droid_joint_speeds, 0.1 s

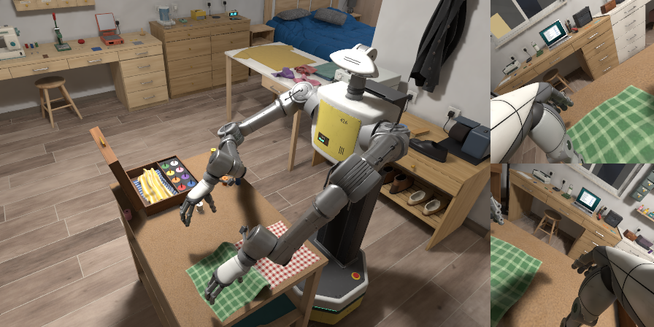R joints 51 33 -52 102 29 -81 68, 711 -81 137, 2 10 -99, 100 -1 2, 104, tips 9 -10 133, 25 113 134, 7 112 135, -12 113 131. L joints 99 41 -144 86 19 -16 140, 768 197 80, 2 -10 -99, -100 0 -2, 102, tips 9 8 133, 25 -110 136, 7 -111 136, -11 -111 132. Torso joints 724. Base. Camera 1072 751 1054, -45 -67 -59, -84 55 2

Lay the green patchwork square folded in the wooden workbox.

[0.00, 0.00, 0.00, 0.01, 0.00, -0.01, 0.00, 0.00, 0.000, 0.000, 0.000, 0.000, 0.000, 0.000, 0.000, 0.000, 0.000, 0.000, 0.000, 0.000, 0.03, -0.10, 0.00, 0.00, 0.09, -0.05, 0.01, 0.01, 0.000, 0.000, 0.000, 0.000, 0.000, 0.000, 0.000, 0.000, 0.000, 0.000, 0.000, 0.000, 0.000, -0.011, 0.058, 0.00]
